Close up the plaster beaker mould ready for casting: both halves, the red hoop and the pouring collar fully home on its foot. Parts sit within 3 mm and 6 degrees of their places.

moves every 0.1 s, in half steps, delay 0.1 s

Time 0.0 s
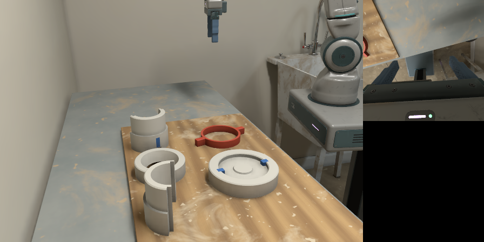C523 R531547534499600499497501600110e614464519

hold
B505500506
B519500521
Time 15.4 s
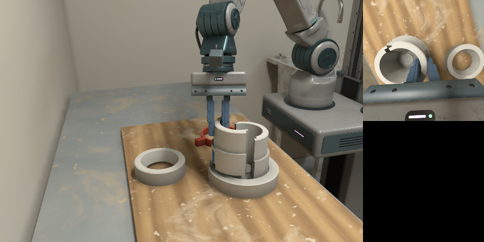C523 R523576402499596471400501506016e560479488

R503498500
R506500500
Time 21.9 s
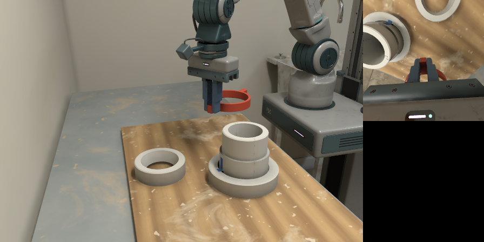C523 R523571425500600500422500562013e571473489

R551480386498428499500
R550486385500428500500
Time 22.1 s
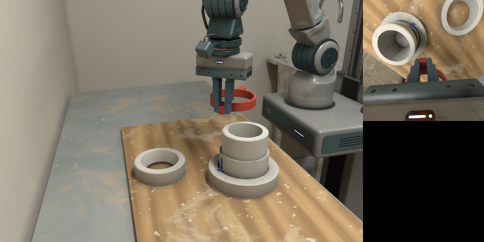C523 R528568414501600500409501541013e569475485

R548490391500430500500
R545492400500436500500
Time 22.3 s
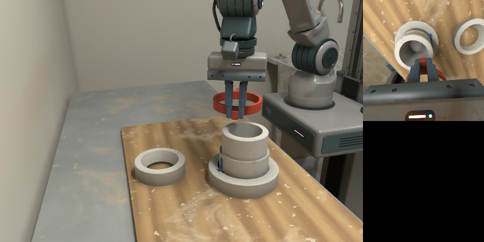C523 R533567402500600500401500516013e567478480

R537500419498448499500
R529508435498458499500
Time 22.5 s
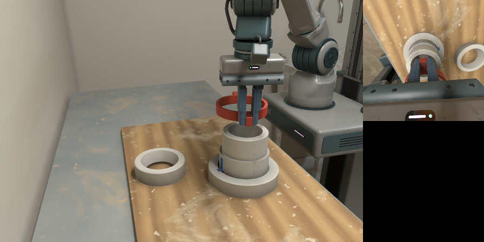C523 R538566392500600500400500494013e565482474

R518516460500474500500
R508520481500488500500
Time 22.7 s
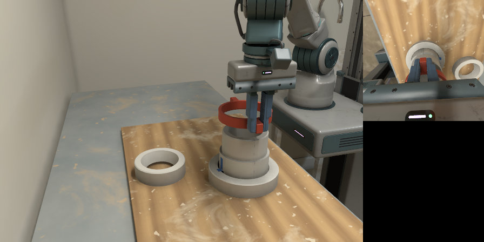C523 R540568386501600500402501481013e563485469

R502514494499496502500
hold
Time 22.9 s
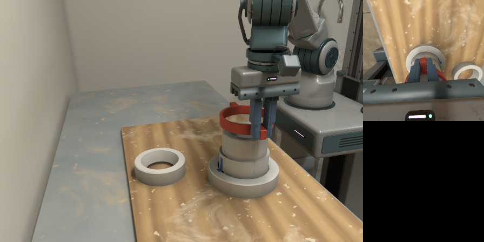C523 R541570385501600500402501478013e563487467

hold
hold
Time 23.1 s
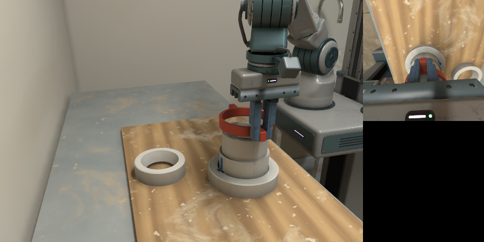C523 R541570385500600499403500478013e562487467

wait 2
R500508503
R500516503
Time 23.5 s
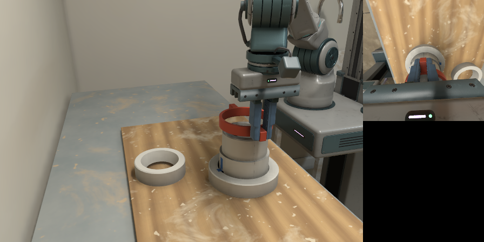C523 R541570385500600499402500478013e563487467

R500522503
R500520500
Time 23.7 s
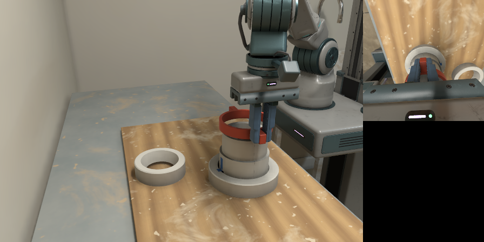C523 R541572385500600500402500478013e562487467

R501524498
R501530498
